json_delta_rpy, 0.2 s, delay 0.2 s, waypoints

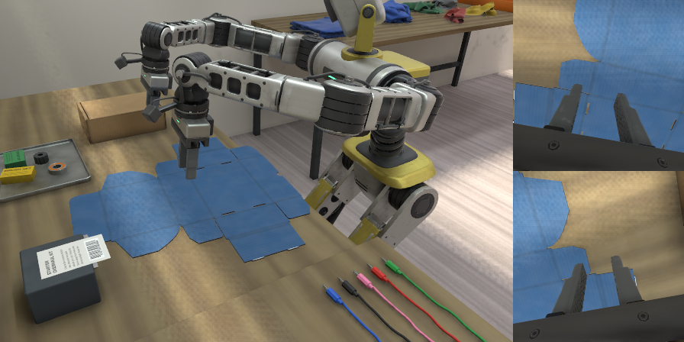R 537 -225 135, 17 0 -98, 0 -100 0, 32. L 535 106 146, 12 0 -99, 0 -100 0, 41. Base. Camera 731 882 607, -36 -78 -51, -91 41 1

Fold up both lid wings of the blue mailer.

{"right": {"position": {"x": 63.2, "y": 26.4, "z": -47.7}, "rotation": {"roll": 0.2, "pitch": -0.5, "yaw": 0.0}, "grip": 0.08}, "left": {"position": {"x": 51.8, "y": 70.2, "z": -42.3}, "rotation": {"roll": 0.1, "pitch": -4.1, "yaw": 0.4}, "grip": 0.12}}
